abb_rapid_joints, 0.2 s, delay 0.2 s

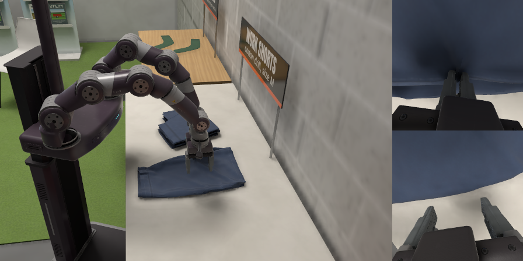R joints -23 54 17 65 0 42 -90, 526 6 932, 1 0 -100, 92 40 1, 80. L joints 6 44 52 62 0 22 -72, 455 231 819, -1 0 -100, -92 -40 1, 11. Torso joints 798. Base. Camera 780 -1119 1857, -20 82 -54, 97 25 2
T_ROB_R: MoveAbsJ [-22.8,54.2,17.5,65.4,-0.2,42.2,-90.4], vmax, fine, tool0;
T_ROB_R: g_MoveTo 80.0;
T_ROB_L: MoveAbsJ [6.1,44.3,52.4,61.6,0.0,22.1,-72.4], vmax, fine, tool0;
T_ROB_L: g_MoveTo 10.7;
Set_torso [797.7];
Set_base [0.0,0.0,0.0];

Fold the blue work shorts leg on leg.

T_ROB_R: MoveAbsJ [-22.8,54.2,17.4,65.3,-0.2,42.2,-90.4], vmax, fine, tool0;
T_ROB_L: MoveAbsJ [6.1,43.8,52.4,61.9,0.1,22.2,-72.5], vmax, fine, tool0;
T_ROB_L: g_MoveTo 5.7;
Set_base [0.0,0.1,0.0];
